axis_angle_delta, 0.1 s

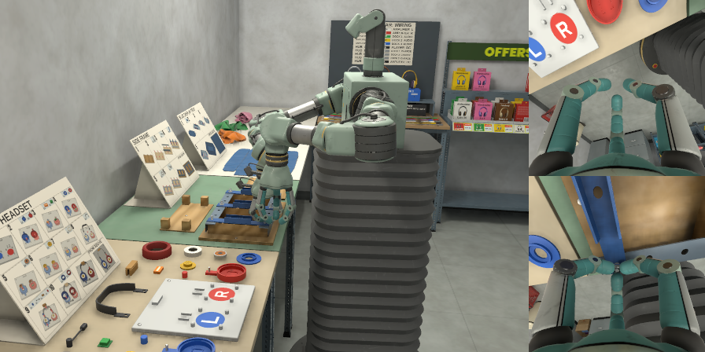R 360 103 55, 0 0 -100, -73 -68 0, 10, tips 0 -13 133, 11 7 132, -11 6 133. L 315 411 187, 0 0 -100, 0 -100 0, 21, tips 0 19 146, 16 -9 147, -16 -9 147. Base. Camera 276 1729 702, 5 -96 -29, -100 -6 1

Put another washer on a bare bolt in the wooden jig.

right position: 0.0 0.0 0.0; gripper: 0.0; thumb: 0.0 0.3 -0.2; index: -0.4 -0.2 -0.2; middle: 0.4 -0.3 -0.3
left position: 0.0 0.0 0.0; thumb: 0.0 0.0 0.1; index: 0.0 0.0 0.0; middle: 0.0 0.0 0.0
base: 0.0 0.0 0.0
